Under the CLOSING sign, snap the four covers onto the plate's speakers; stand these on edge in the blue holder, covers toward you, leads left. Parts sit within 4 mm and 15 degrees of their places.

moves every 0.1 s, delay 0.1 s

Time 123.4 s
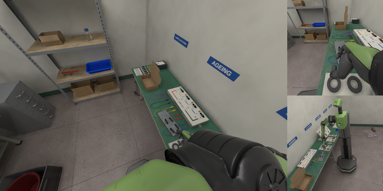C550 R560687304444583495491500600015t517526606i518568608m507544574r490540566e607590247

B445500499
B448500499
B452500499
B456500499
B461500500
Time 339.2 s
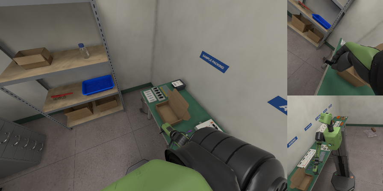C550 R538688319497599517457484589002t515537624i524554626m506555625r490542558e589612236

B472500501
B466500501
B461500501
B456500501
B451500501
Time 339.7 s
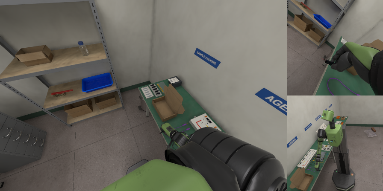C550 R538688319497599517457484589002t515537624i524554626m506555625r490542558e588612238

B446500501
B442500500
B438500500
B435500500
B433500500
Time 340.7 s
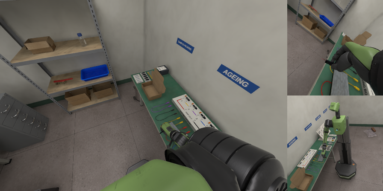C550 R538688319497599517457484589002t515537624i524554626m506555625r490542558e587612240

B427500500
B428500500
B429500500
B430500500
B433500500
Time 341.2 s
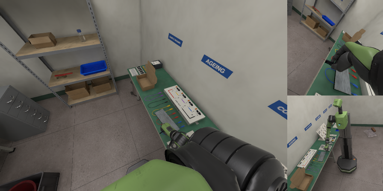C550 R538688319497599517457484589002t515537624i524554626m506555625r490542558e587612239

B436500499
B439500499
Rt499507498i499496498m500498499 B443500500
B447500500
B451500500
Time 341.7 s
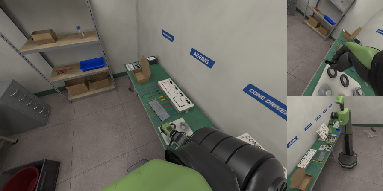C550 R538688319497599517457483589002t514537624i524553625m506556625r490542558e587612239

B456500500
B461500500
B467500500
Rt501507498i500497499 B473500500
B479500500
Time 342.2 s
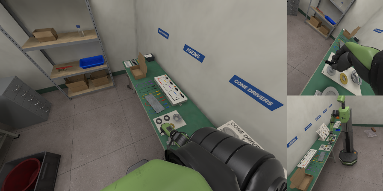C550 R538688319497598517457483589002t514537624i524553625m506556625r490542558e588612238

B485500500
B491500500
hold
B499500495
B500500489
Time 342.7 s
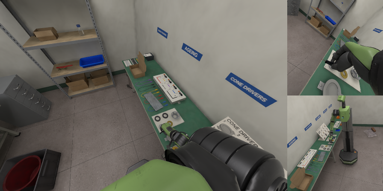C550 R538688319497598517457483589002t514537624i524553625m506556625r490542558e588612237

B500500482
B500500476
R501500499 B500500469
B500500463
B500500458
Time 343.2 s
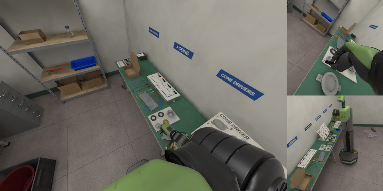C550 R538688319497599517457484589002t514537624i524553625m506556625r490542558e588612238

Rt502507498m500497499 B500500453
B500500447
B500500442
B500500437
B500500433
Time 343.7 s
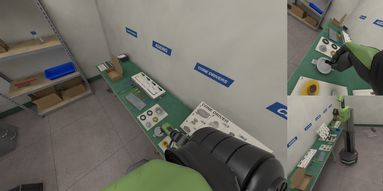C550 R538688319497599517457484589003t515537625i524553625m507556625r490542558e588612238

B500500429
B500500426
B500500423
R501500500 B500500420
B500500418
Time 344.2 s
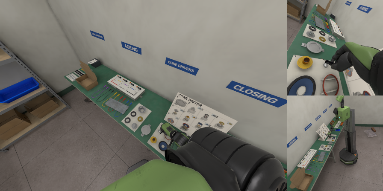C550 R538688319497599517457484589003t515537625i524553625m507556625r490542558e588612239

B500500417
B500500416
B500500414
B500500414
B500500415
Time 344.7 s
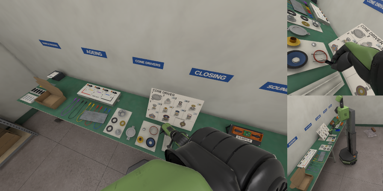C550 R538688319497599517457484589003t515537625i524553625m507556625r490542558e589612239

B500500416
B501500419
B501500420
R499500500 B500500423
B499500426
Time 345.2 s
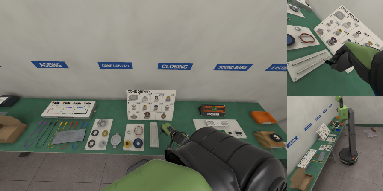C550 R538688319497599517457484589003t515537625i524553625m507556625r490542558e589612239

B500500430
B500500433
B500500438
B500500443
B500500449
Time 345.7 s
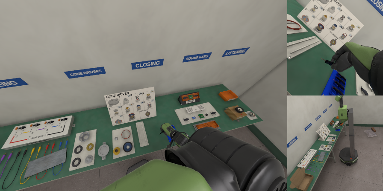C550 R538688319497599517457484589003t515537625i524553625m507556625r490542558e589612238

B500500454
B500500459
R499499500 B500500465
B500500472
R499500500 B500500478
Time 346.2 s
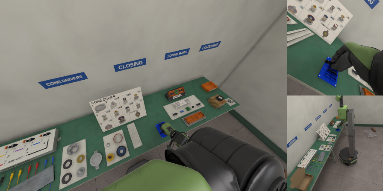C550 R538688319497599517457483589003t515537625i524553625m507556625r490542558e589612237

B500500485
B500500492
hold
hold
hold
hold
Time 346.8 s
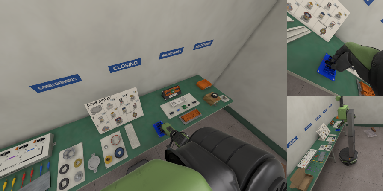C550 R538688319497599517457484589003t515537625i524553625m507556625r490542558e589612236

hold
R506509505501500499500
R511518510
R513521511502500498500t502508498m499496498
R512519511502500498500
R507512507
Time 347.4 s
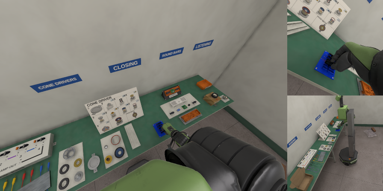C550 R542694322499598519456483588002t515537625i524553625m506556625r490542558e587614238

R503505503
hold
hold
hold
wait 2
R500506499499500498500
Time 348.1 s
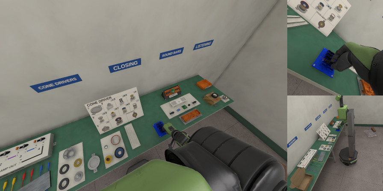C550 R544698324500598520456482588002t516537625i525554625m506555625r490542558e586615240

R500512499499500497500
R499513500
R500511500500500499500
R500506500
hold
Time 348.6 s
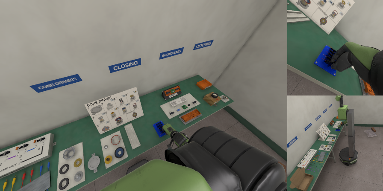C550 R544703324503598519456484588002t516537625i525554625m506555625r490542558e582618240

hold
Rt500506498i499497499m500498499
R500499499t500502500i500499500m500499500
R500498499t500499500i500501500m500501500
R500497499499500499500t500498500i500502500m500502500
